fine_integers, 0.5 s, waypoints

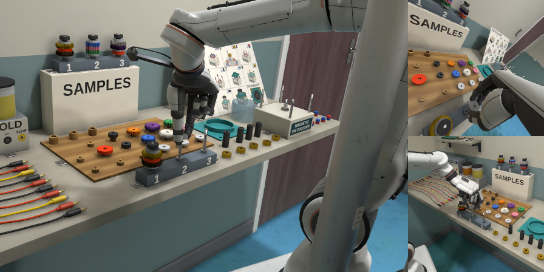R 478 113 97, -1 0 -100, 78 -62 0, 24, tips 21 44 177, 34 88 178, 8 89 178, -14 61 79, -31 59 72. Base. Camera -360 558 463, 80 -49 -36, -49 -87 10
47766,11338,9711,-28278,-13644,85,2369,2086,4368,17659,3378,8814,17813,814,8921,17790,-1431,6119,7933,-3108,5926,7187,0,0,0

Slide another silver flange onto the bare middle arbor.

47736,11292,8466,-28278,-13653,86,902,2208,6535,17044,3167,7758,17424,794,7845,17390,-1452,6159,7888,-3021,5895,7270,1,1,0
